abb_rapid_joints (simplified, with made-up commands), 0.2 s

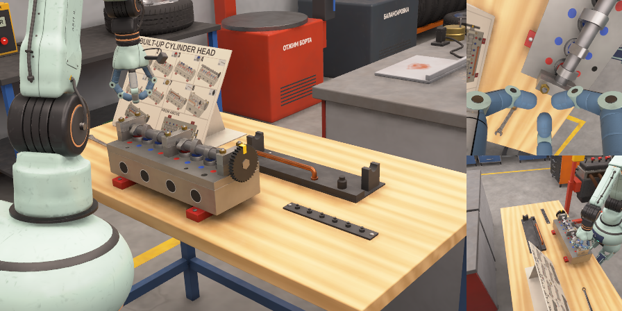R joints -21 9 112 -4 50 -138, 385 149 190, 1 0 -100, -95 31 -1, 20, tips 0 -18 133, 15 9 133, -15 9 133. Torso joints 244. Base. Camera -793 -885 655, 78 50 -38, 51 -86 -6
MoveAbsJ [-21.1,9.1,111.6,-4.4,50.3,-138.0], v10, fine, tool0;
g_MoveTo 19.6;
Set_thumb [0.0,-17.9,132.8];
Set_index [15.4,9.0,132.6];
Set_middle [-15.1,9.0,132.5];
Set_torso [243.6];
Set_base [0.0,0.0,0.0];

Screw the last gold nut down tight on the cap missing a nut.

MoveAbsJ [-20.5,11.2,112.9,-3.7,47.2,-138.5], v50, fine, tool0;
g_MoveTo 20.2;
Set_thumb [0.0,-18.3,133.1];
Set_index [15.6,9.2,132.8];
Set_middle [-15.3,9.3,132.7];
Set_base [0.1,0.1,0.0];
